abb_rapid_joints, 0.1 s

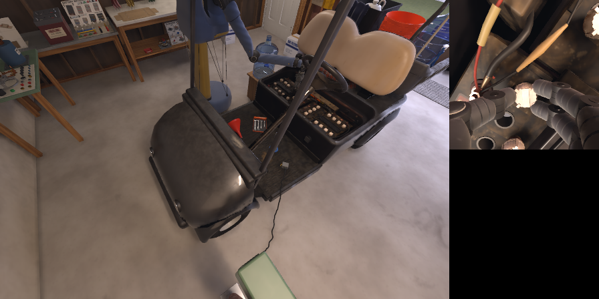R joints 23 21 37 63 30 -93 75, 647 -829 533, 0 0 -100, -84 -55 0, 20, tips 0 -22 176, 15 20 177, -15 20 178. Torso joints 671. Base. Camera -933 -1978 1822, 29 51 -81, 87 -50 0
MoveAbsJ [22.7,20.7,36.9,62.9,30.4,-93.3,74.7], vmax, fine, tool0;
g_MoveTo 19.8;
Set_thumb [0.0,-22.0,175.8];
Set_index [15.2,20.4,177.2];
Set_middle [-15.2,20.1,177.5];
Set_torso [671.0];
Set_base [0.0,0.0,0.0];

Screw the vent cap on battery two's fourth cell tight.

MoveAbsJ [22.9,20.8,36.9,62.5,31.0,-93.2,75.7], vmax, fine, tool0;
g_MoveTo 5.1;
Set_thumb [0.0,2.9,164.6];
Set_index [15.2,0.9,169.5];
Set_middle [-15.2,-0.5,169.1];
